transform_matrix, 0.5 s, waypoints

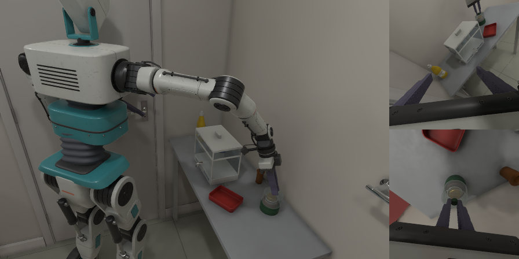R 203 -744 104, -2 -35 -94, 100 -6 1, 17. L 354 -73 305, 33 -75 -57, -90 -8 -42, 128. Camera -653 -699 773, 83 31 -46, 36 -93 4
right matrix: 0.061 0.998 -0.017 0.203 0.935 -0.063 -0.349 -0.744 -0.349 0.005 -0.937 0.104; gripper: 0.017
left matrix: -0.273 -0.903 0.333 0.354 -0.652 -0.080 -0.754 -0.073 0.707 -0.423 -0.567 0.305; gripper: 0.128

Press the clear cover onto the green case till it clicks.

right matrix: 0.058 0.998 -0.022 0.204 0.910 -0.062 -0.411 -0.737 -0.412 0.004 -0.911 0.096; gripper: 0.000
left matrix: -0.272 -0.903 0.334 0.355 -0.653 -0.082 -0.753 -0.072 0.707 -0.423 -0.567 0.305
